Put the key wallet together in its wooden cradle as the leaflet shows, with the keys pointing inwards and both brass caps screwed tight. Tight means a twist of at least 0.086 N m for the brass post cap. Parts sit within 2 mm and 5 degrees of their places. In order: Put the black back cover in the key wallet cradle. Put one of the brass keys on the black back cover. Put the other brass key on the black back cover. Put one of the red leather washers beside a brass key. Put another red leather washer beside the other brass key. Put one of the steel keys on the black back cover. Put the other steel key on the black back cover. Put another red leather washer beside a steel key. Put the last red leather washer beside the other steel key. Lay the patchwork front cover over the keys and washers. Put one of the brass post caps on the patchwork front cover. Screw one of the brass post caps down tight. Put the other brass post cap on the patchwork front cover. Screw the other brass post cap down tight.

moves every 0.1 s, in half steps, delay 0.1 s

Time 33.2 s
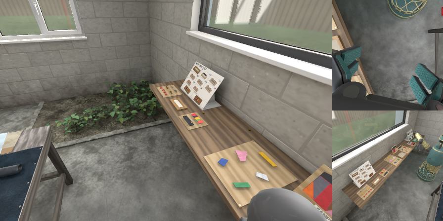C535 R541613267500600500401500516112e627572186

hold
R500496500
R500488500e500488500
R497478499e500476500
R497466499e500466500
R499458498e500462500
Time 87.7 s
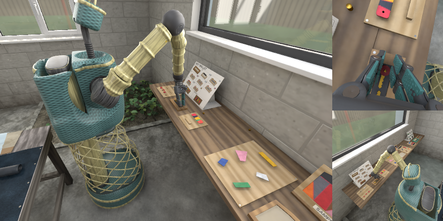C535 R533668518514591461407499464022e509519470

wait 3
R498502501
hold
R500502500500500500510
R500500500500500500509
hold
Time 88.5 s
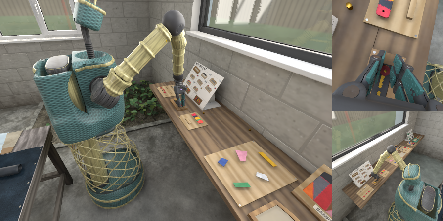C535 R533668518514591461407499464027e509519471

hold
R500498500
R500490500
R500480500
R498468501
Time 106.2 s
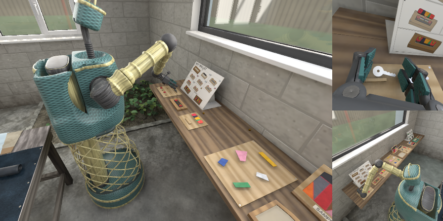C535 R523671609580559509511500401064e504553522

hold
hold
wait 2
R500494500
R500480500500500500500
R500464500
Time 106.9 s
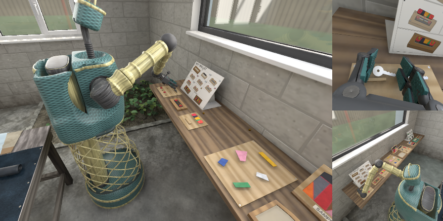C535 R523670609580559509511500401055e503551522

R499454498
R501450486500498500500
R503450469500496500500
R502460446500494500500
R503472427500494500500
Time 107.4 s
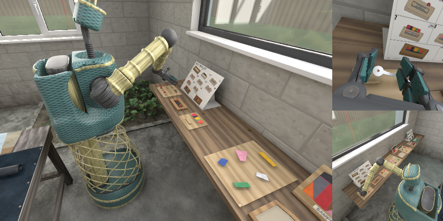C535 R524657604580559511513500401055e504541512

R505486410501492502500
R506496400501490502500e522462424
R506500396500490500500
R504500397498490501500
R506500396498490501500
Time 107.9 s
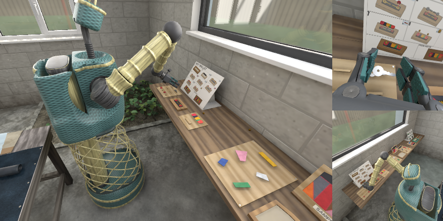C535 R524655578578560519523501403055e511531491

R506500396500490500500
R506500396500490500500
R504500400499490498500e515482416
R505502410499492498500e512486427
R504504425500494500500e511494434
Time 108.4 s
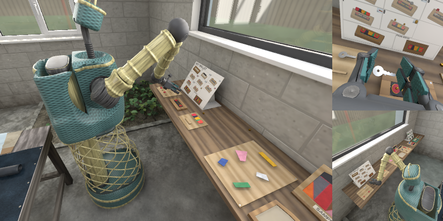C535 R525655550576559527533501406055e516526467

R504510445500496500500
R503512464
R500510484
R500506496498500501500
hold
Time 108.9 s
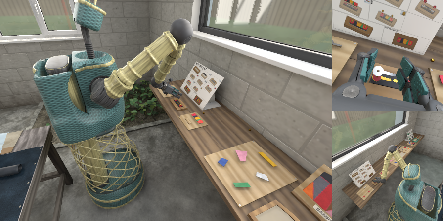C535 R526657539575559529536501407055e519527459

R500500500
hold
hold
hold
R497512499
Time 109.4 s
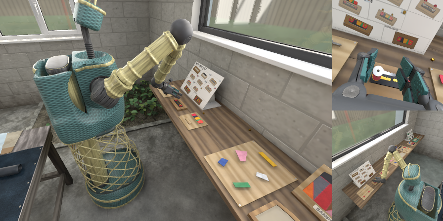C535 R526657539575560529536501407055e519527459

R496522500499498498500
R498524501
R498520501
R498516501
R500514500
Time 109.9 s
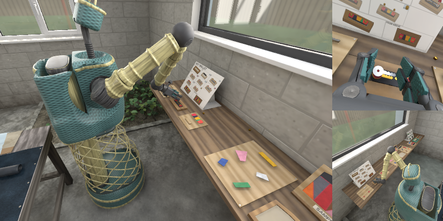C535 R526662539575559529536500407055e521531462

R500510500
R500508500
hold
R498502501
R498502501
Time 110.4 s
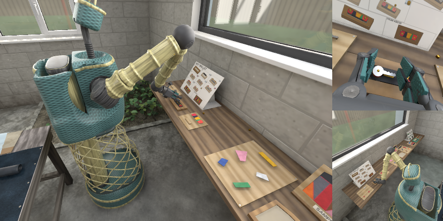C535 R526665539575559529536500407055e523534464

hold
hold
hold
R500502500
hold
R500502500
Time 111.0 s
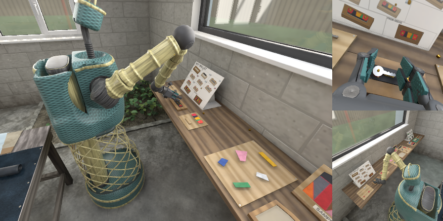C535 R526666539575559529536500407055e523534464

R498502501
hold
hold
R500500500
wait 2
R500502500
R500504500
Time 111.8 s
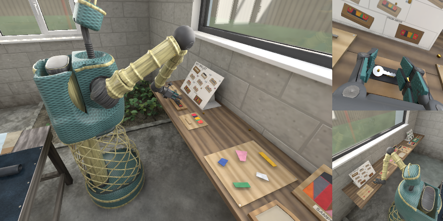C535 R525666539575559529536500407055e523535464

hold
R500502500500500500506
hold
hold
hold
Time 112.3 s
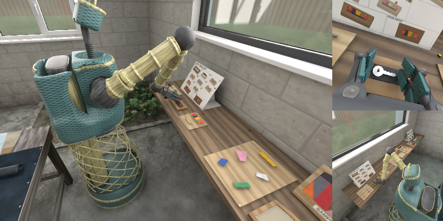C535 R526667539575559529536500407061e524535465

R498498501
R498490501
R500478500e486478492
R500466500e481468486
R499460503500498500472e479464479
R499462514493492504500e473460481
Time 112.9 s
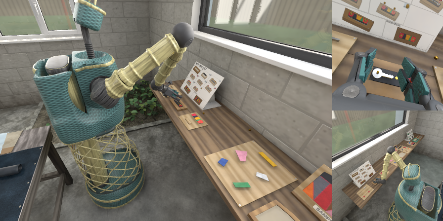C535 R526660539575559530537500407059e520529462

R499470528486486508500e465456487
R500478546476474511500e459452500
R500486562469462515500
R499494576464452518500
R497500582463446520500
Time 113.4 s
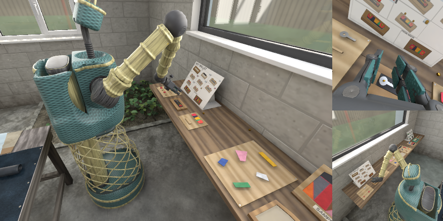C535 R526655553558574533563485423033e508516464

R496500575471446518500
R495500565477450517500e431460566
R496502555483454514500e416460583
R495500544490464510500e424472577
R496498534493474508500e462490542
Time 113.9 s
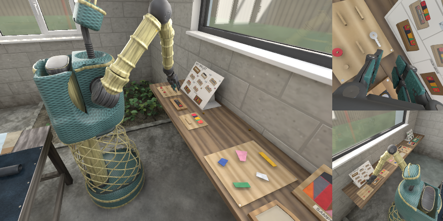C535 R525656570531588536591484461033e489506483

R498498526494476506500e513510499
R500502525496476505500
R498502526497478506500
R496502530495476507500
R496502541496464509500
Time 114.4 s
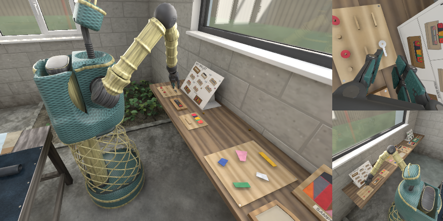C535 R524656578518591537598488483033e505516474

R494506551498454513500
R498510554499450514500
R496514555502448512500
R493516550506452510500
R494518535507466508500
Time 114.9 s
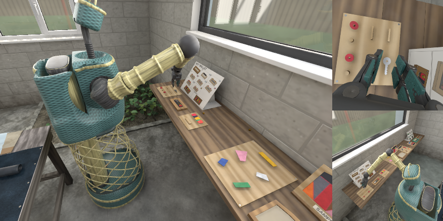C535 R523659592490592539596499527033e533551463

R498518522505478504500
R497512511
R497506504
R498502501
hold
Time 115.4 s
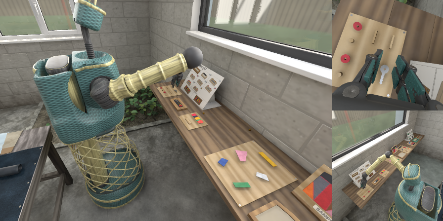C535 R522661595484591539593500536033e536559463

R500500500
hold
hold
R500506500
R503512501
R503520501
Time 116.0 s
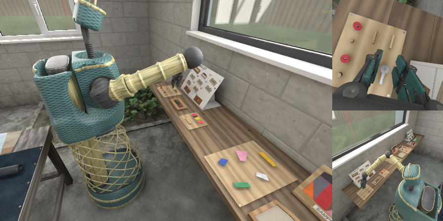C535 R523662595484591539593500536033e536560463

R502526499e503510505
R502530499e504512507
R500528500e504512507
R500520500e501508506
R500512500e501506502
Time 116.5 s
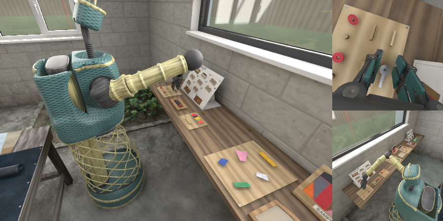C535 R523669595484591539593500536033e537563465

Re500502500
hold
hold
R498500501501500502485
hold
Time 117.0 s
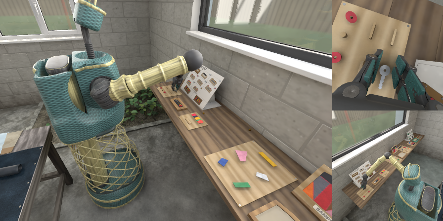C535 R523670595484590540593501536032e537564465

R500500500500500500500
hold
hold
hold
R500490500
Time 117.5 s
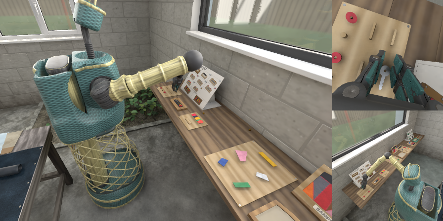C535 R523670595484590540593501536023e538564465

R498478501
R498466501
R499458498498502501500
R502456492495510503500e489466492
R505460484490522508500e483454494
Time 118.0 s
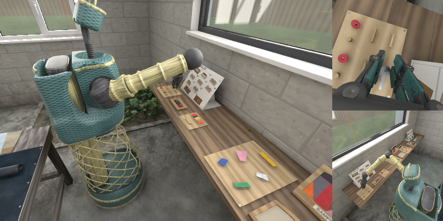C535 R523661594484591539594502533023e536558463

R509470472483538511500
R514482460477550513500
R516492450473564513500
R516500443471574514500
R518504437470578512500e453428519
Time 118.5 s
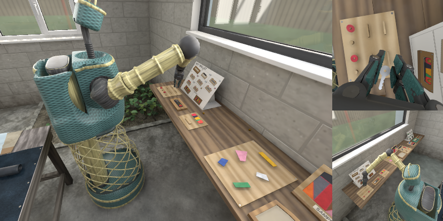C535 R527657582490596526597516480023e528542463

R520504434471578509500e449428524
R519502432471580505500e444428527
R516502429473580501500e441432530
R515502428476580497500e437432535
R514502426476582495500e431436541
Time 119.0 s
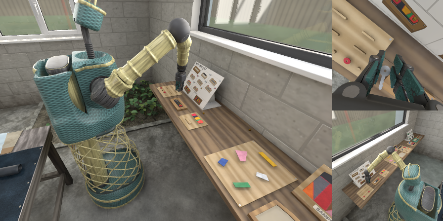C535 R532658563498600506554507416023e513523470

R511500425477582492500e426440548
R508498424478582489500e437452539
R506496424479580487500e447460532
R506498424481580483500e455470523
R502498426484580479500e447470532
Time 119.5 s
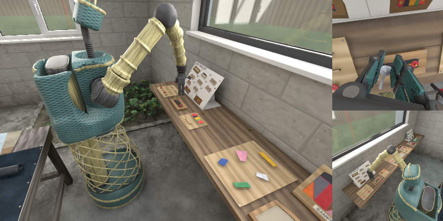C535 R534658542505599486479488403023e497511478

R498496426483580477500e446472535
R495494429484580472500e448476538
R495496429486576471500e451480539
R495500438489566472500e459488534
R492504449490556474500e469496531
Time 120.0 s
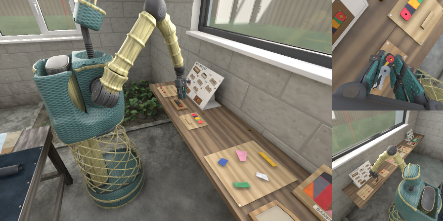C535 R533657523512594467418491444023e484504487

R494506464493540479500e472498536
R497508479495526487500e478502535
R497508490497514495500e489504525
R498508497499504498500e497504511
hold
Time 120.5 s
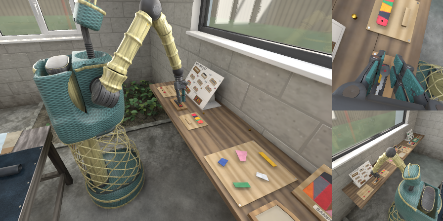C535 R533659517515591460407499464023e479505494

hold
hold
hold
R501512502
R504524503
R502526503
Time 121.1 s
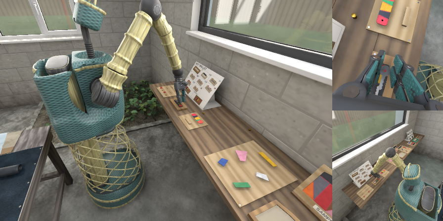C535 R533661517515591460407499464023e481506496

R501522502
R500516500
R500512500
R500510500
R500508500
